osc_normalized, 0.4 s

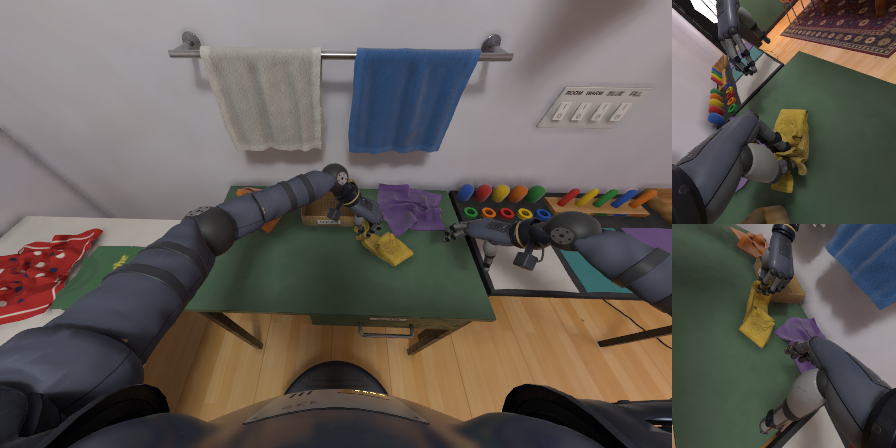R 438 -351 933, 0 0 -100, 79 62 0, 96, tips 15 -12 123, 21 106 124, 4 107 126, -13 107 122, -28 104 102. L 538 -96 881, 0 0 -100, 19 98 0, 1, tips 15 -36 125, 22 -52 126, 4 -51 126, -13 -47 122, -28 -49 109. Base. Head 0 52. Camera 125 0 1457, 62 0 -79, 0 -100 0

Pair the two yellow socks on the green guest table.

[0.000, 0.000, 0.000, 0.000, 0.000, 0.000, -1.00, 0.000, 0.000, 0.000, 0.000, 0.000, 0.000, 0.000, 0.000, 0.000, 0.000, 0.000, 0.000, 0.000, 0.000, 0.000, -0.026, -0.186, 0.119, 0.000, -0.001, -0.061, 1.00, 0.000, 0.000, 0.000, 0.000, 0.000, 0.000, 0.000, 0.000, 0.000, 0.000, 0.000, 0.000, 0.000, 0.000, 0.000, 0.000, 0.000, 0.000, 0.000, 0.000]
